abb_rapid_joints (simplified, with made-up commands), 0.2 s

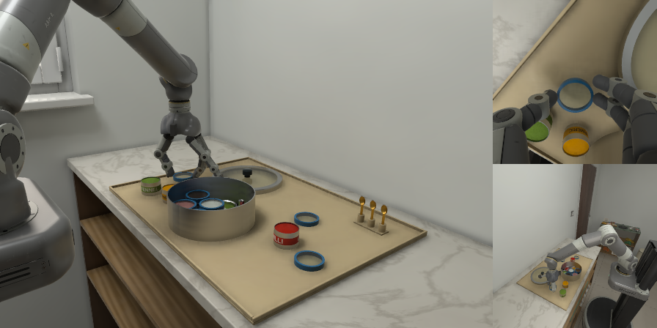R joints -48 43 -23 90 3 60 53, 578 320 912, 1 -1 -100, 64 -77 1, 55, tips 0 -39 176, 30 35 178, 0 39 178, -30 115 164. Torso joints 761. Base. Camera 25 -630 1300, 61 73 -32, 77 -64 1
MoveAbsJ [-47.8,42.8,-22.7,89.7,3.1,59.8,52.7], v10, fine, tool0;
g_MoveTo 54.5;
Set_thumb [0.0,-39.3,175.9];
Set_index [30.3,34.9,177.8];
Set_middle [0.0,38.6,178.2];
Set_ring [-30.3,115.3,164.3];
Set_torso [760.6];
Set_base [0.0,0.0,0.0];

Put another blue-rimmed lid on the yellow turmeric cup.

MoveAbsJ [-46.4,35.9,-20.5,96.3,-0.9,59.2,41.2], v300, fine, tool0;
g_MoveTo 39.4;
Set_thumb [0.0,-35.3,174.9];
Set_index [30.3,32.9,176.8];
Set_middle [0.0,33.6,177.5];
Set_ring [-30.3,107.3,169.3];
Set_base [-0.1,0.0,0.0];
